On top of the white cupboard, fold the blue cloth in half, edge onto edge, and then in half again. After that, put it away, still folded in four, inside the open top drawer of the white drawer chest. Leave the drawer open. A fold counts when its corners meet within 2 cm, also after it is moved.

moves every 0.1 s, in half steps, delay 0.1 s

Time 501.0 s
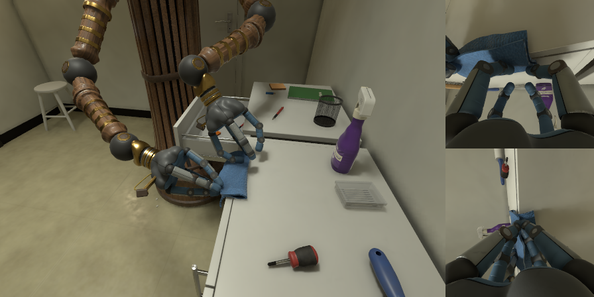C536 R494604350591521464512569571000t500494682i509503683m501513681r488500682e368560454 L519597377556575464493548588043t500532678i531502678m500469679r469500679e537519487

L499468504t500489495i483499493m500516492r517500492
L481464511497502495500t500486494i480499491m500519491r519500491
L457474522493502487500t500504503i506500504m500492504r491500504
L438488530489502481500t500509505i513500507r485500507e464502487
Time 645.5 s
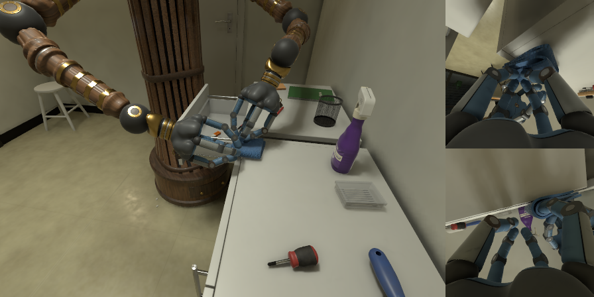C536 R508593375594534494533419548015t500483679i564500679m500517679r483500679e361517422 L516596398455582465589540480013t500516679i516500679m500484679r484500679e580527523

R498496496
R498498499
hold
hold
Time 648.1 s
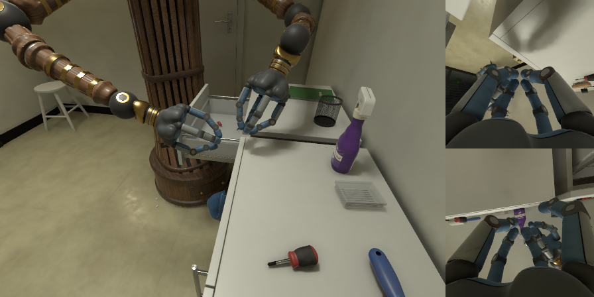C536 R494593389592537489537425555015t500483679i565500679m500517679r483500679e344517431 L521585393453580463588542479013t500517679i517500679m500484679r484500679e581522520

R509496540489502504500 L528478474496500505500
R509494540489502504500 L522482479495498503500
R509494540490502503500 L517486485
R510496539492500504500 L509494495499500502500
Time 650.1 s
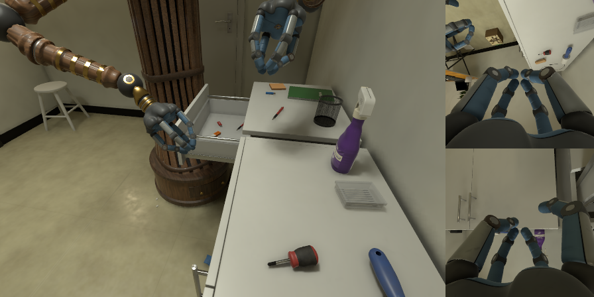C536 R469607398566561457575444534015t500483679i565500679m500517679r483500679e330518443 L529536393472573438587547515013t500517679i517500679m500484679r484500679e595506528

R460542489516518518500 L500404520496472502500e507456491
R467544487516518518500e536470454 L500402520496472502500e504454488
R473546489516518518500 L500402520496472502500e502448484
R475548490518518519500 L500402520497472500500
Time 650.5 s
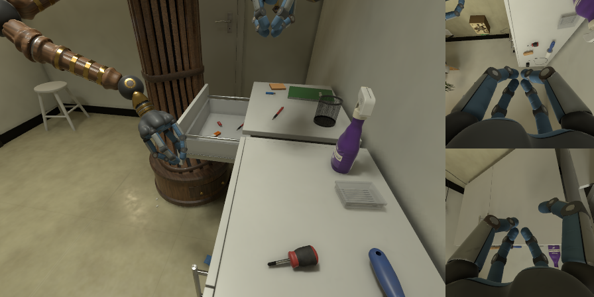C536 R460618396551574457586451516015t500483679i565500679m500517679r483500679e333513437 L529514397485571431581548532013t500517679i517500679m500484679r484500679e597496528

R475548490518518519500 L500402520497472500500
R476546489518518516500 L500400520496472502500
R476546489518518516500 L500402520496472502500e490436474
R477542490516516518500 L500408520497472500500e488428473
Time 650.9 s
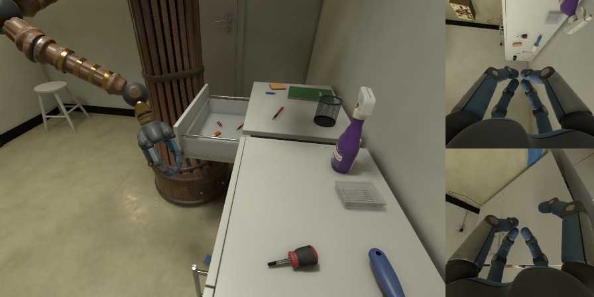C536 R453630393535585462592461498015t500483679i565500679m500517679r483500679e342510429 L530492400500569427572550548013t500517679i517500679m500484679r484500679e597483523

R479538491513514516500 L501414518497474500500e484432475
R484532495511512511500 L500426516497480500500
R485526496510510510500 L500440513497482500500
R490520497508508509500 L501456511499486502500
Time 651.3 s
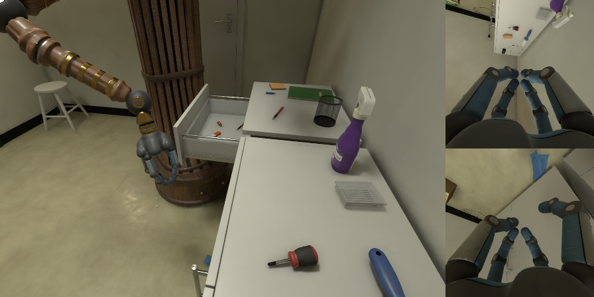C536 R448638391523592468595471484015t500483679i565500679m500517679r483500679e350509424 L530475404513567427562552559013t500517679i517500679m500484679r484500679e594468519

R492512497505506507500 L501466508500490500500
R497506500 L501482506
R499500502502500501500
hold
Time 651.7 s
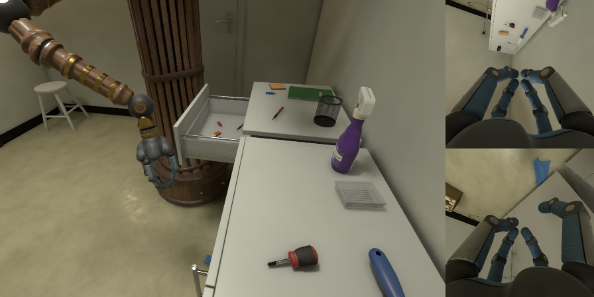C536 R447641391518594471595475480015t500483679i565500679m500517679r483500679e354509422 L530469404517567428558552563013t500517679i517500679m500484679r484500679e592463516

hold
hold
R502502501 L500502503
R502508501e508510496 L500508503e502510501
R500516503e507518495 L501516506e502520501
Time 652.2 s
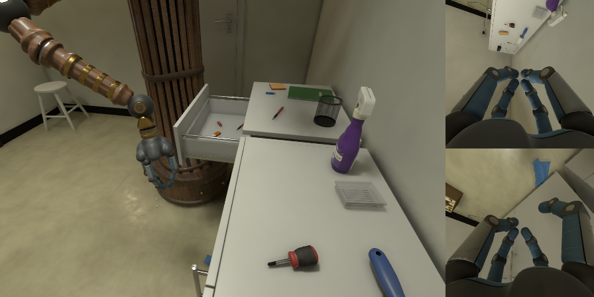C536 R447642390518594471595476480015t500483679i565500679m500517679r483500679e354509421 L530469404517567428558552562013t500517679i517500679m500484679r484500679e592463516

R500522503e505526497 L501524506e500530500
R500528503e505532497 L500528503e498536499
R499536502e505540497 L500536503e498542499
R499544502e506546499 L502542504e500548500
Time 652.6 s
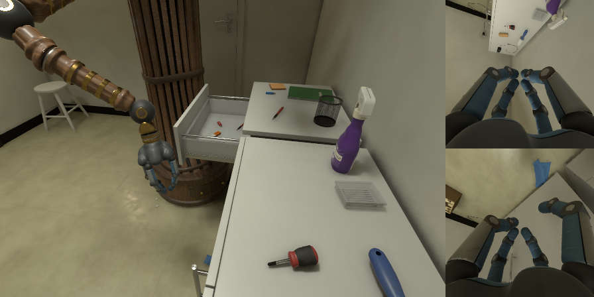C536 R447647391518594471595476480015t500483679i565500679m500517679r483500679e355514421 L530475405517567428558552562013t500517679i517500679m500484679r484500679e592469517

R502548501e507550501 L502548504e502550501
R500548503e508550499 L500548503e500550500
R500546503e506548499 L500548503e500552500
R499540502e506544499 L499542504e500548500
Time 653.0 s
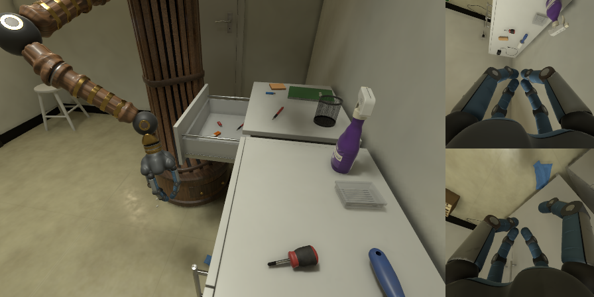C536 R447658391518594471595476480015t500483679i565500679m500517679r483500679e355525421 L530486404517567428558552562013t500517679i517500679m500484679r484500679e592479517

R500534503e505540497 L501536506e500542500
R500538503e507542498 L502540504e500544500
R502538501e507542498 L502540504e498544499
R500536500e505540497 L500536503e498542499
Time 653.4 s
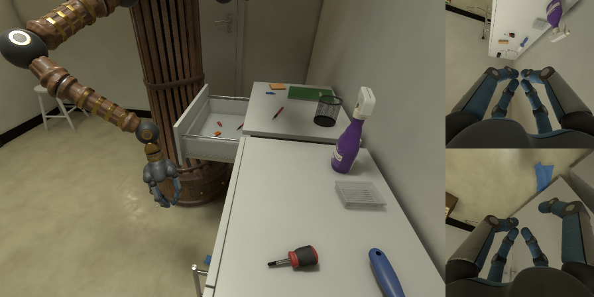C536 R447667391518594471595476480015t500483679i565500679m500517679r483500679e355534421 L530495405517567428558552562013t500517679i517500679m500484679r484500679e592488517

R499536502e504542498 L500536503e498542499
R500540503e506544499 L500540503e498546499
R500538503e507542498 L499538504e500544500
R500536503e505540497 L499538504e498542499
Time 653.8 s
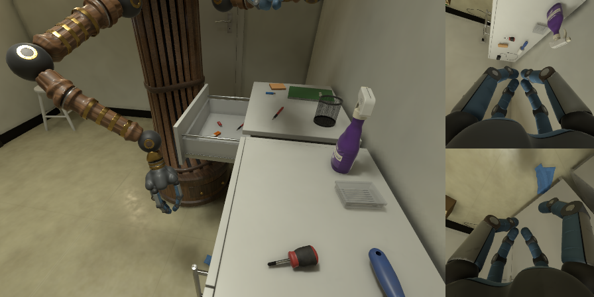C536 R447677391518594471595476480015t500483679i565500679m500517679r483500679e355543421 L531504404517567428558552562013t500517679i517500679m500484679r484500679e592498517

R500538500e504544498 L500540503e498546499
R500542500e506546499 L500542503e500548500
R500540503e507544498 L502540504e500544500
R500540503e507544498 L502540504e500546500
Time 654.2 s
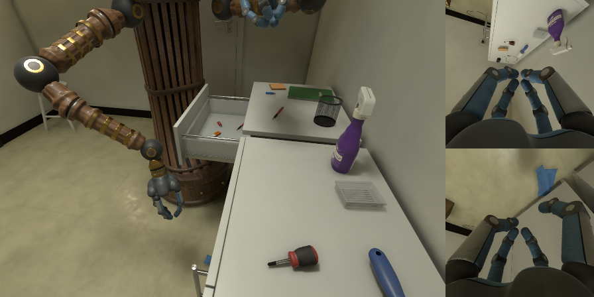C536 R447686390518594471595476480015t500483679i565500679m500517679r483500679e355553421 L530514404517567428558552562013t500517679i517500679m500484679r484500679e592507517

R499542502e506544499 L500542503e498548499
R500538500e506542499 L500538503e498544499
R502534501e504540498 L500534503e500540500
R500536503e504540498 L499536504e500542500
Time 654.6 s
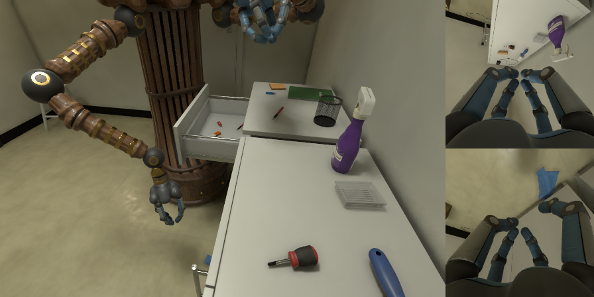C536 R447695390518594471595476480015t500483679i565500679m500517679r483500679e355562421 L531523404517567428558552562013t500517679i517500679m500484679r484500679e592516517

R499536502e504540498 L499536504e498542499
R500538500e504542498 L500540503e500544500
R502542501e507546498 L500542503e500548500
R500542503e506546499 L500542503e500548500
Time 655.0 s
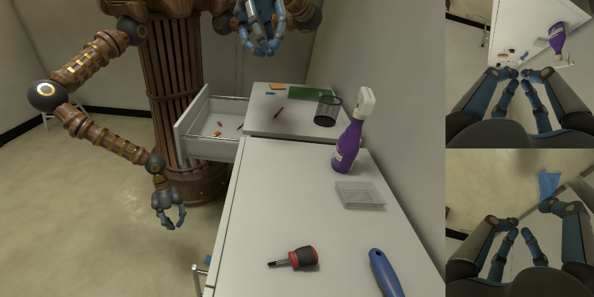C536 R447704390518594471595476480015t500483679i565500679m500517679r483500679e355571421 L530532405517567428558552562013t500517679i517500679m500484679r484500679e592525517

R499536502e504540498 L500538503e500544500
R500536500e504540498 L500538503e500544500
R502538501e506542499 L502538504e500544500
R500536503e506540499 L500534503e500540500
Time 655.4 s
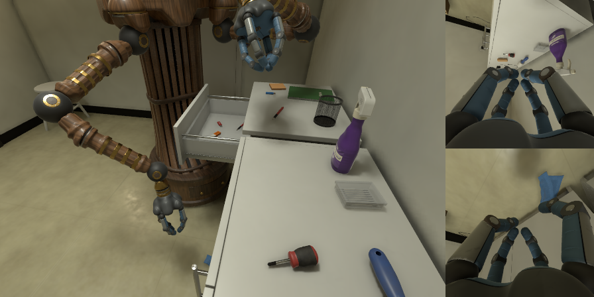C536 R447713390518594471595476480015t500483679i565500679m500517679r483500679e355580421 L530541405517567428558552562013t500517679i517500679m500484679r484500679e592534517

R499532502e504536498 L500534503e500538500
R499532502e504536498 L500534503e500538500
R500530500e504534498 L500530503e498536499
R502522501e504530495 L500522503e498532499
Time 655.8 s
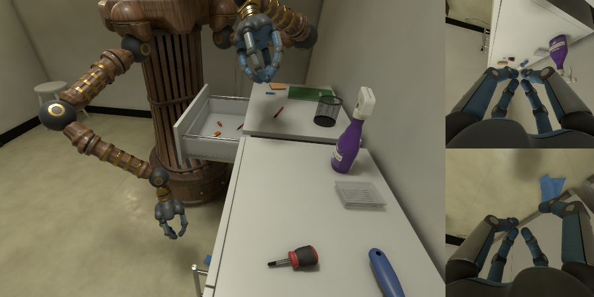C536 R447721391518594471595476480015t500483679i565500679m500517679r483500679e355588421 L530549405517567428558552562013t500517679i517500679m500484679r484500679e592542517

R502514501e502520497 L500514503e497524500
R499506502 L500506503
hold
hold
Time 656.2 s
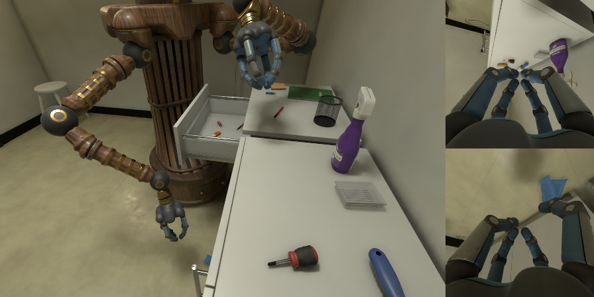C536 R447725391518594471595476480015t500483679i565500679m500517679r483500679e354592421 L530553404517567428558552562013t500517679i517500679m500484679r484500679e592547516

hold
R502500501
hold
R505508504i494500500
R513524506497500500500i489500500
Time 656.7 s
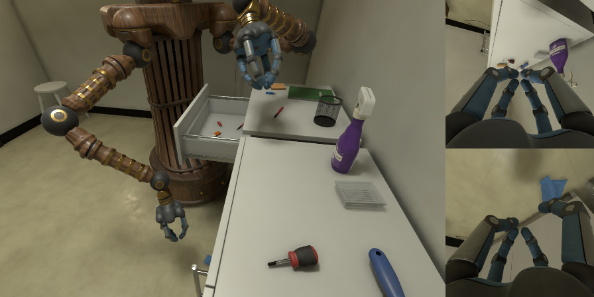C536 R447725391518594471595476480015t500483679i565500679m500517679r483500679e355592421 L530553404517567428558552562013t500517679i517500679m500484679r484500679e592547516

R525544510496498499500i487500500
R534562514497496498500i487500500
R539574518497496498500i487500500
R542578518495496496500i487500500e546574519
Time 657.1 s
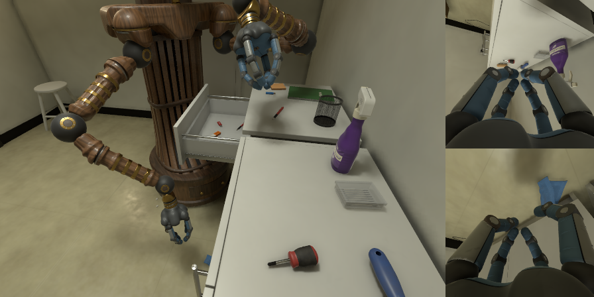C536 R452735392519593470595475482015t500483679i551500679m500517679r483500679e359602423 L530553405517567428558552562013t500517679i517500679m500484679r484500679e592547516

R544580519495496496500i486500499e550574521
R542580518494498498500i486500499e550574527
R542578518494498498500i487500500
R542578515495496496500i488500500
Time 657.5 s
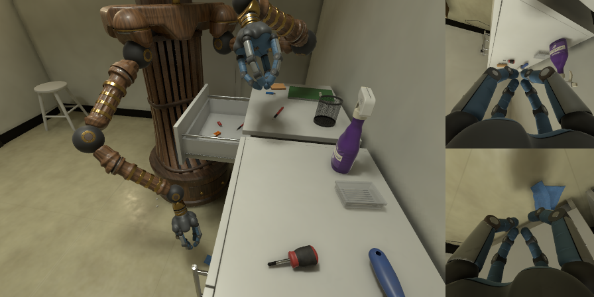C536 R462753396522592468595472486015t500483679i535500679m500517679r483500679e370618428 L530553405517567428558552562013t500517679i517500679m500484679r484500679e592547516

R540580514495496496500i487500500
R541582512494496498500t500502499i498500498m500497498r503500498
R540582511494496498500t500505497i496500496m500492496r507500496e572560541
R536578506t500499500i495500500m500501500r499500500
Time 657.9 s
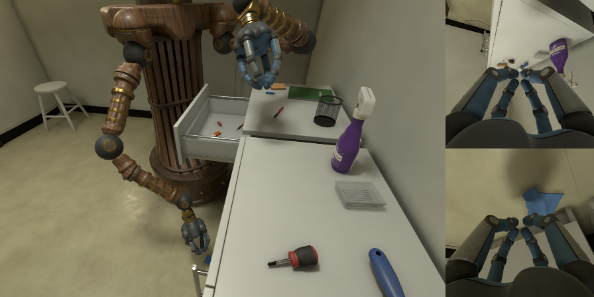C536 R471772398524591466595470489014t500483679i522500679m500516679r484500679e382633436 L530553405517567428558552562013t500517679i517500679m500484679r484500679e592547516

R533572503497498498500r497500502
R529562502497498498500t500497502m500504502
R522550502497498498500
R516536502
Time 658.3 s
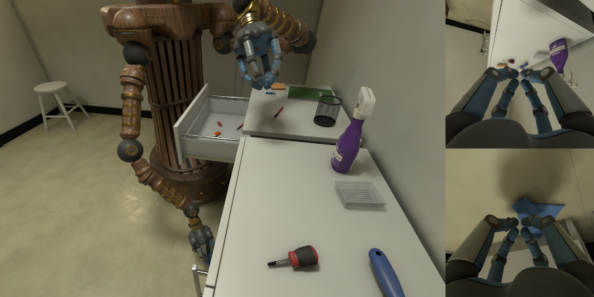C536 R479788399526590465595469492014t500483679i518500679m500517678r484500679e398643444 L530553405517567428558552562013t500517679i517500679m500484679r484500679e592547516

R512522501
hold
hold
hold
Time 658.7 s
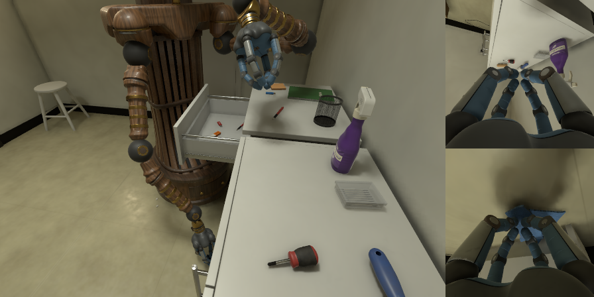C536 R481794399527589464595468492015t500483679i517500679m500517679r483500679e405647449 L531553405517567428558552562013t500517679i517500679m500484679r484500679e592547516

R500498500
R500504500
R500514500
R499518502
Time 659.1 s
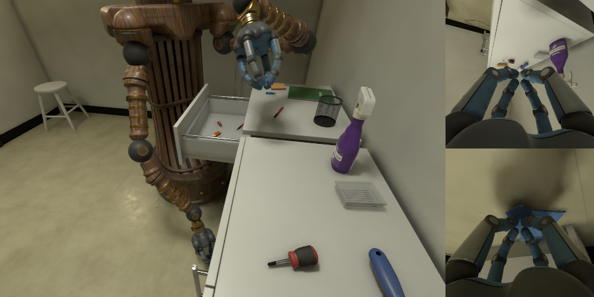C536 R481794399527589464594468492015t500483679i517500679m500517679r483500679e406647449 L531553405517567428558552562013t500517679i517500679m500484679r484500679e592547516

R499512502
hold
R500500500
R499502502
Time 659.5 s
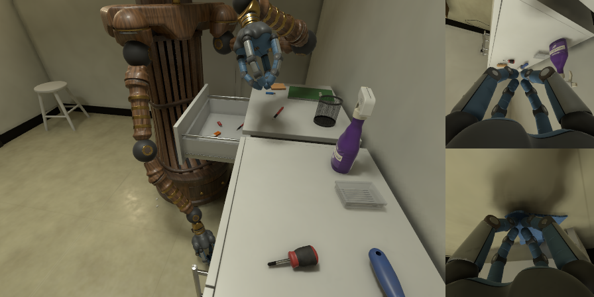C536 R481797399527589464594468492015t500483679i517500679m500517679r483500679e409649451 L531553405517567428558552562013t500517679i517500679m500484679r484500679e592547516

R499502502
R500502500
R500504500
R493504502500498500500
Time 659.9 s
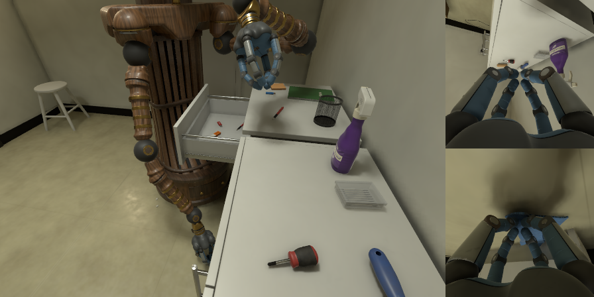C536 R481798399527589464594468492015t500483679i517501679m500517679r483500679e410649452 L531553405517567428558552562013t500517679i517500679m500484679r484500679e592547516

R480502500500494500500i500499500
R467500497502490501500t500499500
R458500495502490501500i501498500
R455500495502490501500
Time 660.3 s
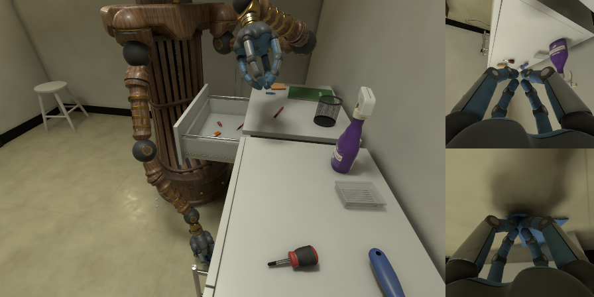C536 R478799399528589466595469496013t500485678i516501679m500517679r483500679e408648451 L531553405517567428558552562013t500517679i517500679m500484679r484500679e592547516

R454500497500490503500t500497502i501498501 L500498503
R454500497502488504500i502497501
R454502497503488502500
R452500493503490502500t500496502
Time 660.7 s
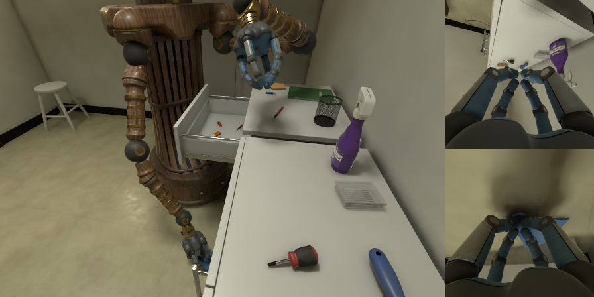C536 R469799399530590469595470504013t500485678i516501678m500517679r483500679e401646448 L531553405517567428558552562013t500517679i517500679m500484679r484500679e592547516

R454500497503490502500i502497501
R452500496502488504500t500495502
R454502497502488504500t500495502
R454500497503490505500i503497502
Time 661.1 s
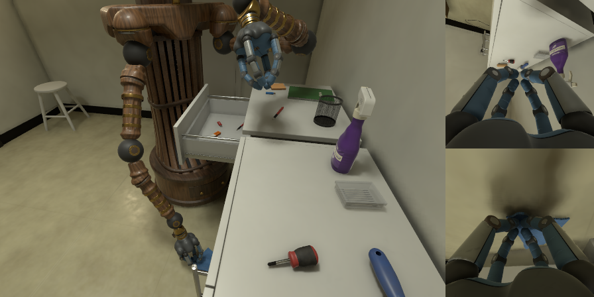C536 R459799398531591473595471511013t500485678i516500678m500517679r483500679e396643444 L531553405517567428558552562013t500517679i517500679m500484679r484500679e592547516

R452500496503490505500t500494503
R455500495502490504500
R461500497502490504500
R473500499i503497501
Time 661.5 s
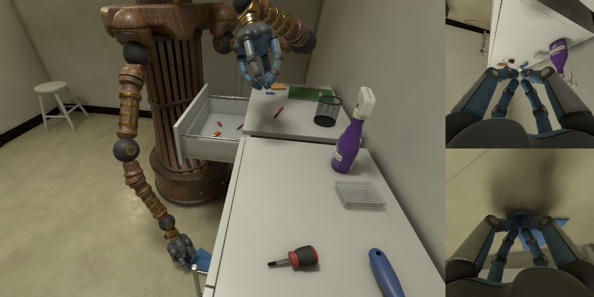C536 R450799397531592477594473518014t500484678i516500679m500517679r483500679e393640441 L531553405517567428558552562013t500517679i517500679m500484679r484500679e592547516

R486500499
Rt500495503
hold
Rt500494503
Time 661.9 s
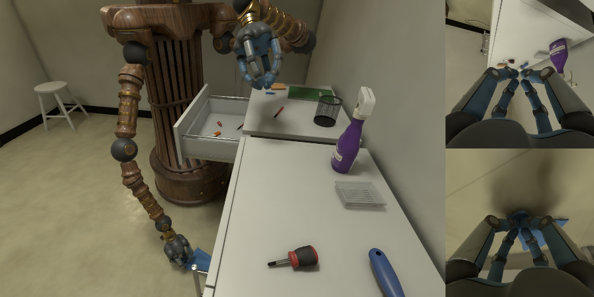C536 R447799397531593478594473521014t500484679i516500679m500517679r483500679e392639440 L531553405517567428558552562013t500517679i517500679m500484679r484500679e592547516

R492502501
R480502497i503498502
R468500495
R462500493
R462502493t500494502i503498501
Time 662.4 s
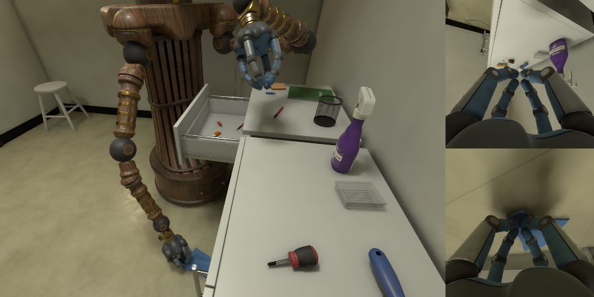C536 R443799396531593478594474521014t500483679i517500679m500517679r483500679e390638440 L531553405517567428558552562013t500517679i517500679m500484679r484500679e592547516

R467502494
R475502496
hold
hold
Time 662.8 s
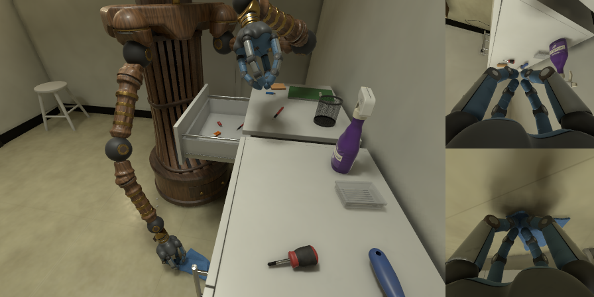C536 R437799395531592478594473521015t500483678i517500679m500517679r483500679e386638441 L531553405517567428558552562013t500517679i517500679m500484679r484500679e592547516

R494500501t500494503
hold
hold
hold
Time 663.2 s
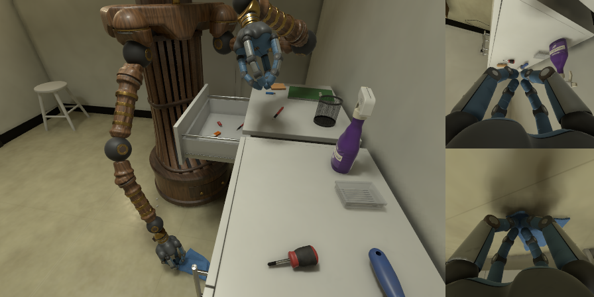C536 R437799395531592478594474521015t500483679i517500679m500517679r483500679e385638441 L531553405517567428558552562013t500517679i517500679m500484679r484500679e592547516

R498486503e467504512
R499468504503498502500e435504520
R511452519505498507500
R526444535510498513500t500499501i501500500e422510541
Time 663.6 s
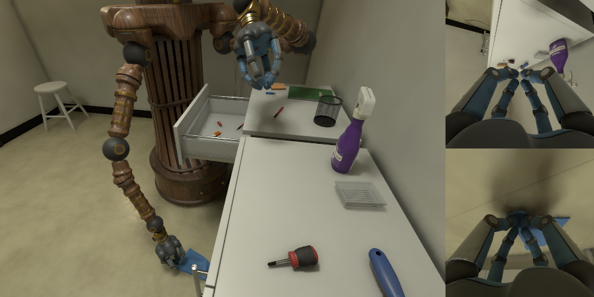C536 R436798395530593477595475521018t500480680i518498679m500517679r483500679e381639442 L531553405517567428558552562013t500517679i517500679m500484679r484500679e592547516

R540464547512500520500t500504499i498502500e479518530 L499498504
R548494558513500526500t500505498i498502499e541518507
R547508557513500526500t500504498e565514495 L502500501
R540508549513500523500
